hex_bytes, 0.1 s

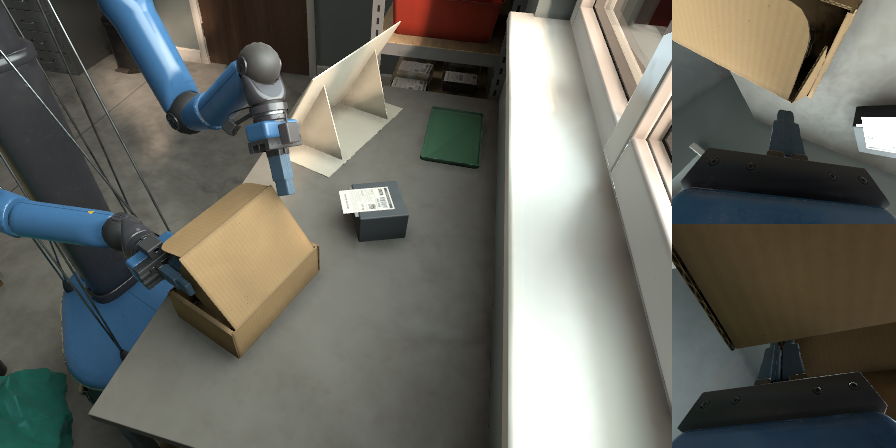R -247 607 464, 76 -10 -64, 63 -7 77, 6. L -91 531 624, 19 80 -57, 53 41 74, 0. Base. Camera 738, 0 71 71, 100 0 0

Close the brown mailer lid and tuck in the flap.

800800800800800800FFE8096FD8898598847DBFFF800800800
